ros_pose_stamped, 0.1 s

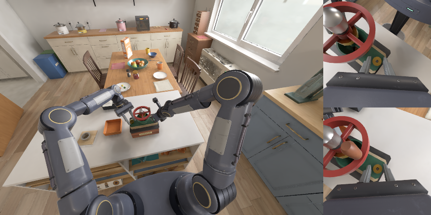R 510 -68 123, 46 31 -83, 56 -83 0, 35. L 513 89 123, -47 -31 -83, -55 84 0, 35. Base. Camera 51 -17 721, 66 -15 -73, -22 -98 0
right_pose: {position: {x: 0.5097, y: -0.0679, z: 0.1226}, orientation: {x: -0.915, y: -0.278, z: -0.278, w: 0.085}}
right_gripper: {position: 0.0351}
left_pose: {position: {x: 0.5129, y: 0.0888, z: 0.1232}, orientation: {x: 0.273, y: -0.917, z: 0.084, w: 0.279}}
left_gripper: {position: 0.0349}
base: {forward: 0.0000, left: 0.0000, turn_left: 0.000}

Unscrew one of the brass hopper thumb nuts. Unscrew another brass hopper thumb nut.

right_pose: {position: {x: 0.5096, y: -0.0684, z: 0.1220}, orientation: {x: -0.914, y: -0.282, z: -0.277, w: 0.087}}
right_gripper: {position: 0.0171}
left_pose: {position: {x: 0.5127, y: 0.0883, z: 0.1232}, orientation: {x: 0.278, y: -0.916, z: 0.082, w: 0.277}}
left_gripper: {position: 0.0169}
base: {forward: 0.0001, left: 0.0000, turn_left: 0.000}
